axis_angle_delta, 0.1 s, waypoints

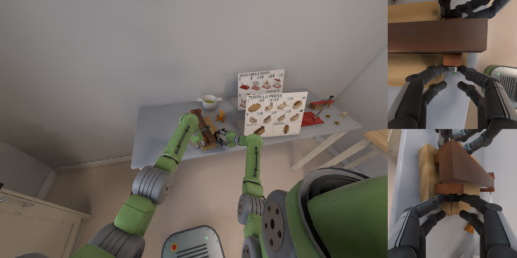R 600 -292 67, 71 40 -58, 61 7 79, 26, tips 18 -20 146, 18 22 146, -18 21 146, -18 -22 146. L 585 -162 68, 16 -29 -94, -98 -12 -13, 22, tips 18 19 147, 18 -18 147, -18 -18 147, -18 18 146. Base. Camera 112 -19 730, 66 -15 -74, -22 -98 0

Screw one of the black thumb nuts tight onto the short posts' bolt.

right position: 0.0 0.0 0.0; rotation: -0.13 0.99 0.00 24.8; gripper: 2.5; thumb: 0.0 0.0 0.0; index: 0.0 0.1 0.0; middle: 0.0 -0.4 0.1; ring: 0.0 0.5 0.1
left position: 0.0 -0.1 0.0; rotation: 0.12 -0.99 -0.01 23.3; gripper: 0.2; thumb: 0.0 -2.4 -1.2; index: 0.0 3.3 -1.8; middle: 0.0 3.2 -1.7; ring: 0.0 -3.2 -1.7
base: 0.0 0.0 0.0
